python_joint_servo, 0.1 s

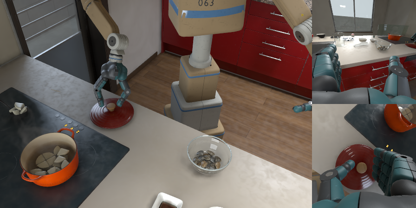R joints -43 68 128 -159 53 -45, 271 -527 93, 43 -25 -87, -12 -97 22, 57, tips 0 -43 180, 43 40 184, 14 40 184, -14 40 184, -43 40 184. L joints 40 30 13 118 -87 -27, 637 278 142, 45 -89 -7, -89 -45 5, 156, tips 0 97 180, 43 -93 183, 14 -93 183, -14 -93 183, -43 -93 183. Torso joints 666. Camera 1299 -544 971, -73 16 -67, 22 98 0
right.servo_j([-0.759, 1.195, 2.235, -2.777, 0.921, -0.790])
right.gripper.move(0.057)
right.move_thumb(0.000, -0.043, 0.180)
right.move_index(0.043, 0.040, 0.184)
right.move_middle(0.014, 0.040, 0.184)
right.move_ring(-0.014, 0.040, 0.184)
right.move_little(-0.043, 0.040, 0.184)
left.servo_j([0.691, 0.515, 0.235, 2.062, -1.517, -0.472])
left.gripper.move(0.156)
left.move_thumb(0.000, 0.097, 0.180)
left.move_index(0.043, -0.093, 0.183)
left.move_middle(0.014, -0.093, 0.183)
left.move_ring(-0.014, -0.093, 0.183)
left.move_little(-0.043, -0.093, 0.183)
torso.move(0.666)

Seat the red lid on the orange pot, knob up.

right.servo_j([-0.802, 1.208, 2.245, -2.805, 0.894, -0.758])
right.gripper.move(0.058)
right.move_thumb(0.000, -0.044, 0.180)
left.servo_j([0.693, 0.515, 0.231, 2.061, -1.516, -0.473])
